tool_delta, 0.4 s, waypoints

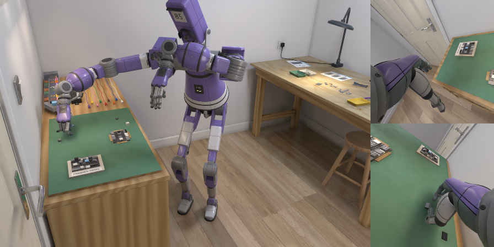R -580 741 1352, -1 100 0, 16 0 -99, 12, tips 18 28 107, 18 66 108, 6 43 74, -10 40 66. L -115 516 1228, 0 100 0, 31 0 95, 96, tips 15 12 123, 21 -106 124, 4 -106 125, -13 -107 122. Base. Camera 766, 0 46 89, 100 0 0

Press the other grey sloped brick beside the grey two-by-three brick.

R502501511500500500501t500500500i500500500m500500500r500500500 L500500500 B500500500
